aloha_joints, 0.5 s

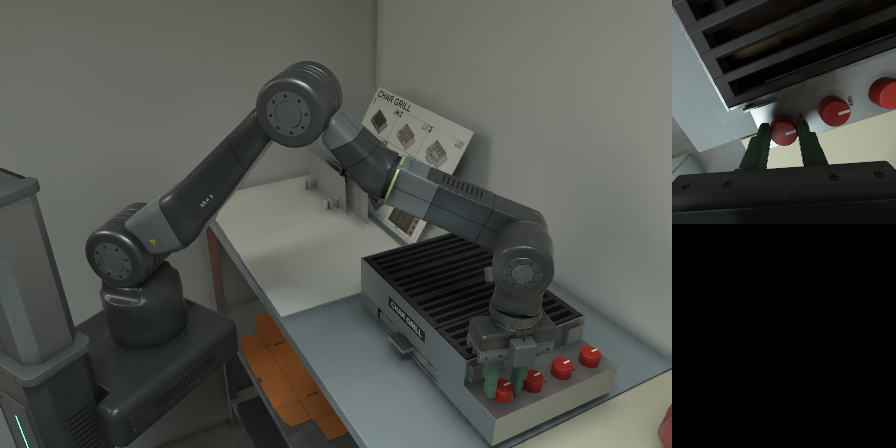R joints 73 56 53 0 71 62, 190 -645 956, 0 0 -100, 70 -71 0, 30. Torso joints 485. Base. Camera -492 -814 1603, 72 49 -48, 55 -83 -2
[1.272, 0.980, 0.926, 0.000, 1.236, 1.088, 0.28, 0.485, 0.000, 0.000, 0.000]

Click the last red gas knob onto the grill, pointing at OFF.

[1.271, 1.000, 0.931, 0.000, 1.211, 1.089, 0.00, 0.485, 0.000, 0.000, 0.000]
